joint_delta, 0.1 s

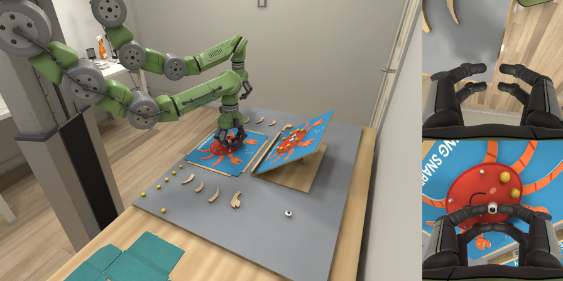R joints -35 32 4 65 136 125 139, 512 105 26, 0 0 -100, 84 54 0, 12, tips 18 -13 130, 18 14 130, -18 6 130, -18 -6 130. L joints 31 14 39 53 131 133 88, 514 457 74, 1 0 -100, -98 21 -1, 19, tips 18 17 131, 18 -17 131, -18 -17 130, -18 17 130. Torso joints 750. Base. Camera 606 -741 580, -17 83 -53, 98 16 -6

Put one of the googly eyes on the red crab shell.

R500499499500502496502488t500506497i500492496m500492495r500508495 L500500500500500500500499t500499500i500500500m500500500r500499500
